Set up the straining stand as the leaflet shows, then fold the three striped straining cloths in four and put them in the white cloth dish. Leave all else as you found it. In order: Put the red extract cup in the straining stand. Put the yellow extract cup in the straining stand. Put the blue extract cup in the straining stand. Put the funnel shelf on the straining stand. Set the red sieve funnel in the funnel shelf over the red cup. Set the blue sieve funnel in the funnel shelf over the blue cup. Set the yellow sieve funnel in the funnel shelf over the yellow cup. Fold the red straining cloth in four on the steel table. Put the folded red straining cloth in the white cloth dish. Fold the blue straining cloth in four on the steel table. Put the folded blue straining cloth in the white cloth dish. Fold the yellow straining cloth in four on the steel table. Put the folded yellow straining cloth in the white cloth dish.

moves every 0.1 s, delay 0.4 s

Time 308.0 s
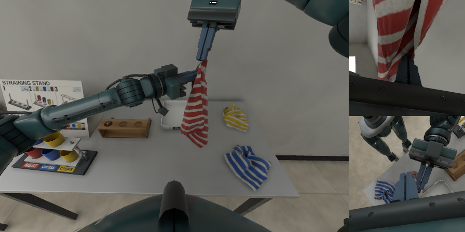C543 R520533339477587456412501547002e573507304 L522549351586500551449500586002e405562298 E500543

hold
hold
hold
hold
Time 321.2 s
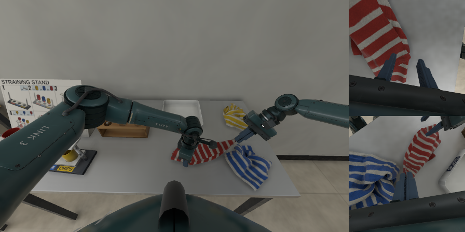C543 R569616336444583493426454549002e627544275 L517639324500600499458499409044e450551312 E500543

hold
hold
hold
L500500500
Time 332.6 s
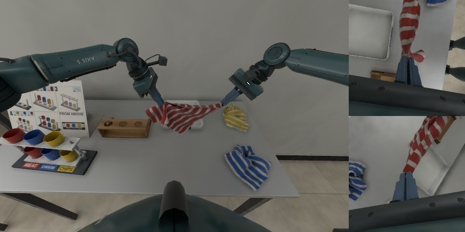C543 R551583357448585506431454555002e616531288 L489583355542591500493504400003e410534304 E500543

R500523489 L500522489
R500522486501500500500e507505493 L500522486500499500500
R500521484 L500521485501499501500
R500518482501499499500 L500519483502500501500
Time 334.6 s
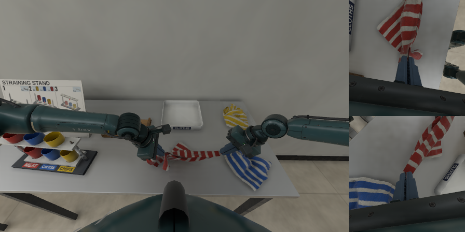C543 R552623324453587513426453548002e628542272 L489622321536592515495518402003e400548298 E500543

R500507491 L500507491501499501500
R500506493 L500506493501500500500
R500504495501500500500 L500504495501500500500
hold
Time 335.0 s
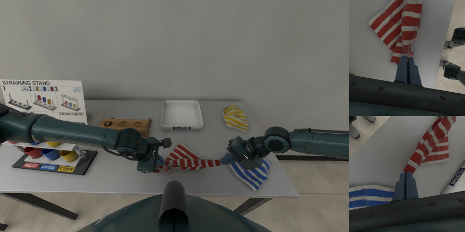C543 R552628317454588515425453546002e630544269 L490628315535592519496521402003e400551298 E500543

L500501499
hold
R500500500
hold
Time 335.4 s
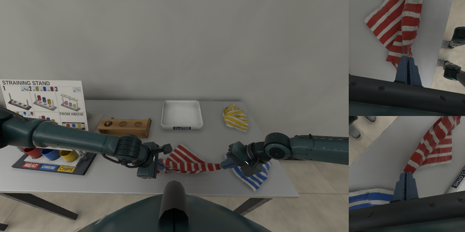C543 R552630314455588516424453545002e630545268 L490630312534592520496523403003e400554297 E500543

L500500500500500500528
hold
hold
hold
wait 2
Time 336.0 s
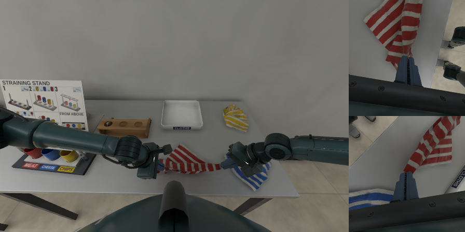C543 R552630314455588516424453545002e630545268 L490630312534592520496523403007e400554297 E500543

L500499500
L499496499
L498492499500500500503
L497488498
L496484498500500500503
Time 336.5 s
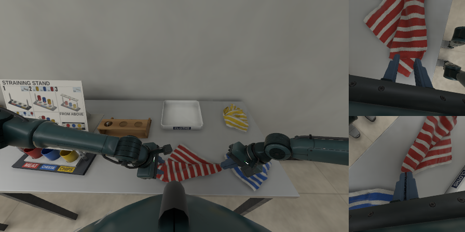C543 R552630314455588516424453545002e630545268 L490630312534592520496523403031e400554297 E500543

L496482500500501501500e495486499
L499484504500502502500e500484503
Re499498502 L506492513499505504500
L512499523499509507500
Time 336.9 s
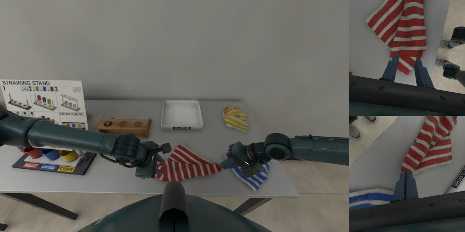C543 R552630314455588516424453545002e630545267 L489627311534592520496523403034e399552297 E500543

L515503528499511508500
L516505529499511508500
L517505530498511508500
L516505530498511508500
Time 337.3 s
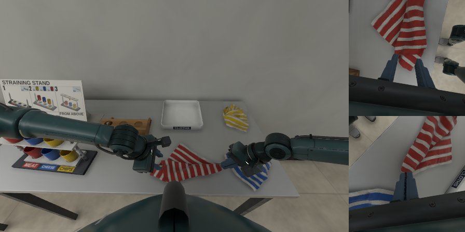C543 R552629314455588516424453545002e630545268 L489620314532593519492522403037e400546298 E500543

L516505530499511509500
L516506529499511508500
L514510526499510507500
L512514523499510507500
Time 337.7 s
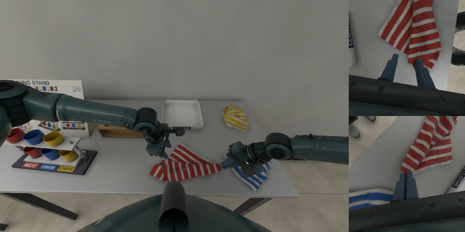C543 R552629314455588516424453545002e630544268 L496622326522597512473518405037e414544306 E500543

L510517519498509506500
L508519517498507505500
L506518514499506504500
L506516511499506503500
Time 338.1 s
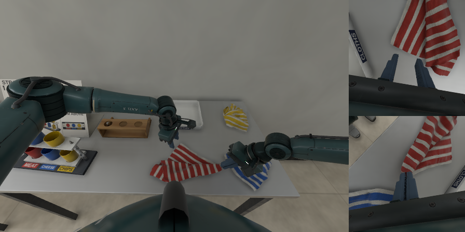C543 R552629314455588516424453545002e630544268 L502625339512599506456511411037e430545311 E500543

L505513509499505502500
L504511508499503502500
L503508506499502502500
L502506504500502501500
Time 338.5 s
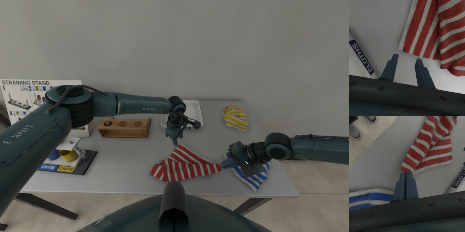C543 R552629314455588516424453545002e630544268 L506633347504600502445504417037e442551312 E500543

L501502502500501501500
hold
L500500500500500500500
hold
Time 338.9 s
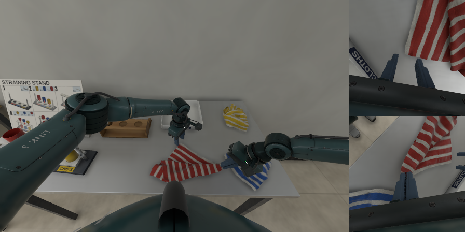C543 R552629314455588516424453545002e630544268 L508638350501600500440500420037e450556311 E500543

hold
L501502499
L502504498499499500500
L502505497499497501500
L503506496499497502500
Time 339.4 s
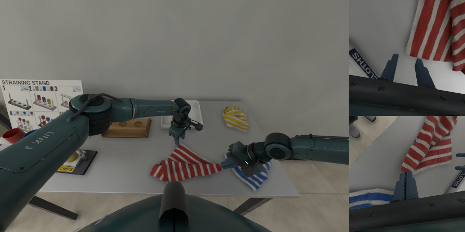C543 R552629314455588516424453545002e630544268 L508639351500600500439500421037e451556311 E500543

L503508496498497501500
L502509497
L502508498
L501507499500500501500
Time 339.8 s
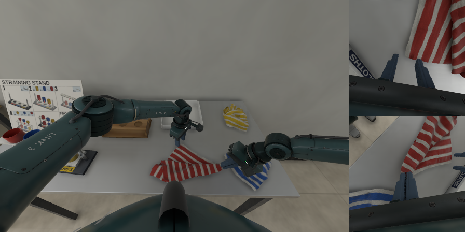C543 R552629314455588516424453545002e630544268 L509640350499600499441498419037e452557311 E500543

L500506500
L500504500
hold
hold
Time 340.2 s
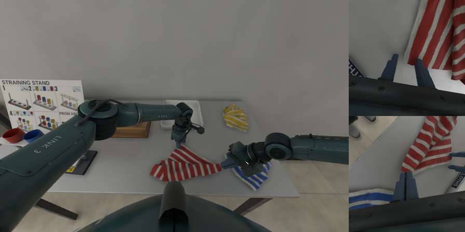C543 R552629314455588516424453545002e630544268 L510644349499600497443497418037e455560310 E500543

hold
L500501500
L499502500500500500497
L499501499
L498501498500500500497
L498501497
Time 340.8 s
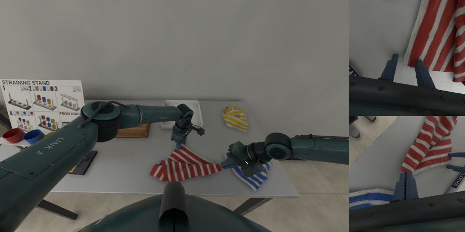C543 R552629314455588516424453545002e630544268 L510645348498600497443496418037e456561309 E500543

L497501497500500500497
L497501497
L498501497500500500497
L498501497
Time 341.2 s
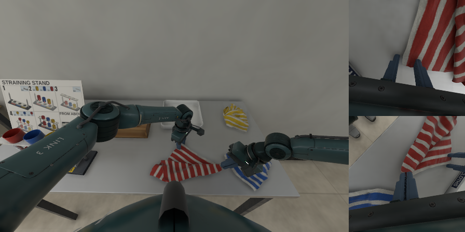C543 R552629314455588516424453545002e630544268 L510646348498600497443497418031e455561310 E500543

L498501498500500500497
L498501498
L498501498500500500497
hold
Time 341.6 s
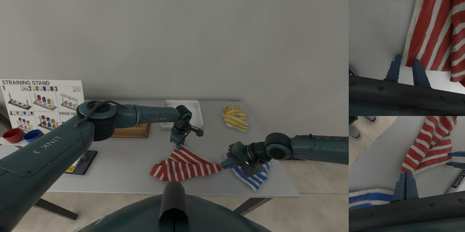C543 R552629314455588516424453545002e630544268 L509646347498600497443497418025e453560310 E500543

L500501500500500500497
hold
L500501500500500500497
hold
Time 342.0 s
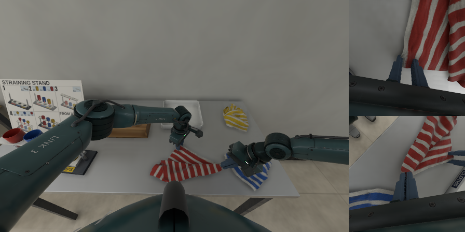C543 R552629314455588516424453545002e630544268 L508646346498600497443496418019e452560310 E500543

L501500500500500499497
hold
L500501500500500500497
L500501500
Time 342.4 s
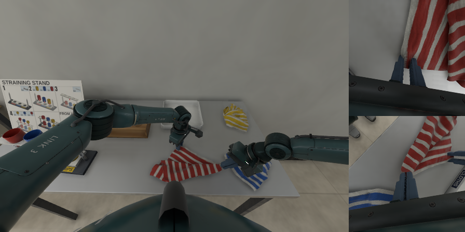C543 R552629314455588516424453545002e630544268 L508646346498600497443496418013e451560310 E500543

L500501500500500500497
hold
hold
hold
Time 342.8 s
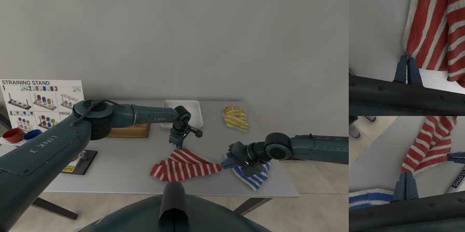C543 R552629314455588516424453545002e630544268 L508646345498600497443496418003e451560310 E500543

hold
L500501500500500500506
hold
hold
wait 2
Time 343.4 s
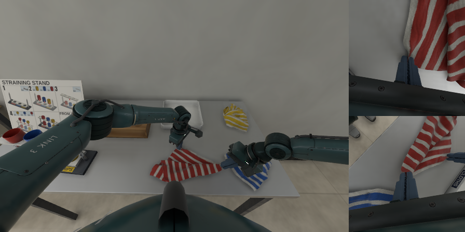C543 R552629314455588516424453545002e630544268 L508646345498600497443496418002e451560310 E500543

hold
R500499500500498499500 L500499500
R500498501500496499500 L500496500500499500500
R499496501500494498500 L499493500
R499495501499493498500 L498491500501499499500
R499494501499491497500 L497488500501499499500
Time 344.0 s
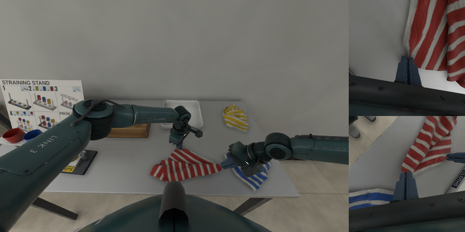C543 R552629314455588516424453545002e630544268 L508646345498600497443496418002e451560310 E500543

R499494502500489496500 L497485500501498500500
R499492502500486496500 L497483500501498500500
R498490502499485496500 L496481500501498499500
R498489502500484495500 L495481499501497499500
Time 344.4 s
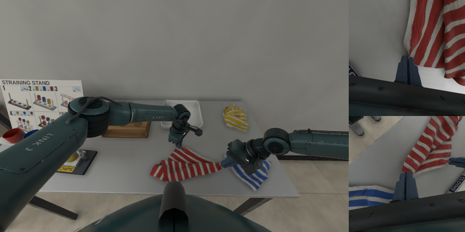C543 R551627315456589511419456538002e629543269 L507642345499600498445498417002e449558311 E500543

R498487502501483495500 L493480498501496500500e489483502
R497486503501484496500 L492480496500496500500
R497485503502483496500 L491480496500495500500
R497485503503483495500e492490511 L490481496499495500500
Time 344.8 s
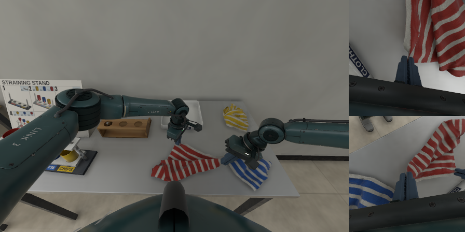C543 R550623316461592502410461520002e627541273 L505634345500600499447499415002e445553312 E500543

R497485503503484496500e491488511 L490481496499495500500
R497485503502483496500 L490480497500495500500
R497485503502483496500 L491481496500495500500
R497485503503483496500 L490481496500495500500
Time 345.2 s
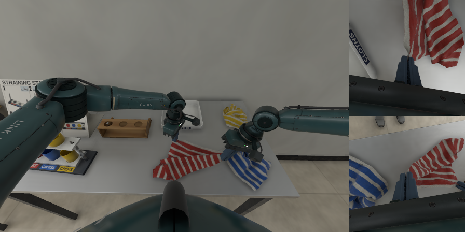C543 R549617317468595495406468494002e624539278 L502626344500600500453500412002e439546312 E500543

R497485503503484495500 L490481496500495500500
R497485504503483495500 L490480496500495500500
R497485504502483496500 L490481497500495500500
R498485504502484496500 L490481497499495500500
